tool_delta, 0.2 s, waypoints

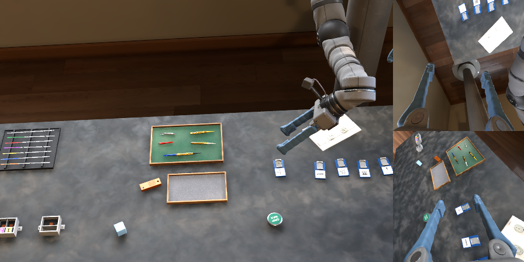R 175 1271 1059, -71 70 -4, 20 26 94, 76. L 544 1146 1210, 0 100 0, -90 0 44, 124. Camera 1382, -4 76 65, 100 6 0

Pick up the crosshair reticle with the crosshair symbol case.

R470493521505514470500 L500500500500500500500
